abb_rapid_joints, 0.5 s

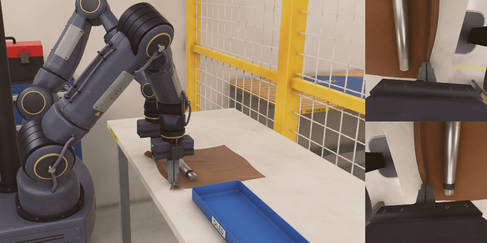R joints -5 39 21 113 -44 48 -31, 396 -75 13, 0 0 -100, 100 -1 0, 2. L joints -16 35 4 114 -32 42 -46, 398 97 17, 0 0 -100, -100 1 0, 2. Torso joints 522. Base. Camera 49 -1123 531, 32 90 -30, 94 -34 0
T_ROB_R: MoveAbsJ [-5.5,39.1,20.7,112.9,-44.5,47.9,-30.9], vmax, fine, tool0;
T_ROB_R: g_MoveTo 1.8;
T_ROB_L: MoveAbsJ [-16.0,34.9,3.5,114.1,-32.2,42.2,-45.6], vmax, fine, tool0;
T_ROB_L: g_MoveTo 1.7;
Set_torso [521.5];
Set_base [0.0,0.0,0.0];

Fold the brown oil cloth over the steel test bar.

T_ROB_R: MoveAbsJ [-4.4,37.6,22.9,106.1,-40.4,55.1,-36.8], vmax, fine, tool0;
T_ROB_R: g_MoveTo 0.0;
T_ROB_L: MoveAbsJ [-14.7,34.0,5.5,106.7,-29.3,49.9,-50.3], vmax, fine, tool0;
T_ROB_L: g_MoveTo 0.5;
